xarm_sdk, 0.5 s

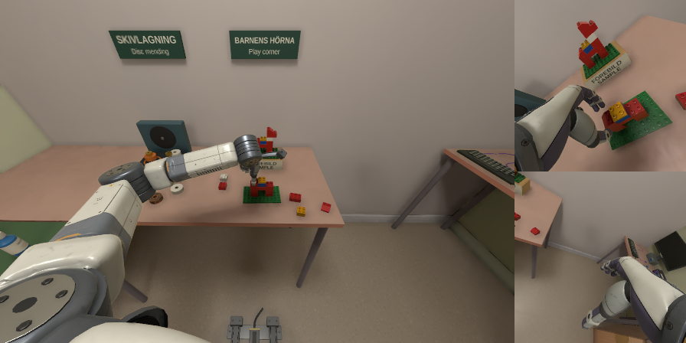R 400 -380 324, 0 0 -100, 100 0 0, 96, tips 15 -12 123, 21 106 124, 4 106 125, -13 107 122, -28 104 102. L 599 253 100, 0 0 -100, -90 -43 0, 44, tips 15 -17 124, 24 -76 125, 7 -76 125, -10 -40 63, -22 -40 56. Base. Head 23 39. Camera 129 34 554, 71 31 -63, 40 -92 0
right.set_servo_cartesian([400.4, -380.3, 323.7, 180.0, 0.0, 90.0])
right.set_gripper_position(850)
right.move_thumb(14.9, -12.0, 123.1)
right.move_index(21.1, 105.6, 124.2)
right.move_middle(3.9, 106.3, 125.3)
right.move_ring(-12.5, 106.7, 121.6)
right.move_little(-28.1, 104.4, 102.2)
left.set_servo_cartesian([599.0, 252.7, 99.6, -180.0, -0.2, -64.6])
left.set_gripper_position(386)
left.move_thumb(15.1, -17.2, 123.9)
left.move_index(24.1, -76.0, 125.3)
left.move_middle(6.6, -75.7, 125.1)
left.move_ring(-9.9, -40.4, 62.8)
left.move_little(-21.5, -39.6, 56.3)
base.move(0.0, 0.0, 0.0)
head.move(23.3, 39.1)

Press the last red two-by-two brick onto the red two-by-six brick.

right.set_servo_cartesian([400.5, -380.2, 323.5, 180.0, 0.0, 90.0])
left.set_servo_cartesian([595.6, 291.3, 111.6, -180.0, -0.4, -45.8])
left.set_gripper_position(388)
left.move_thumb(15.2, -16.9, 123.9)
left.move_index(24.0, -76.1, 125.3)
left.move_middle(6.7, -75.3, 125.0)
left.move_ring(-9.9, -40.4, 65.5)
left.move_little(-21.5, -39.6, 58.3)
base.move(-0.1, -0.1, 0.0)
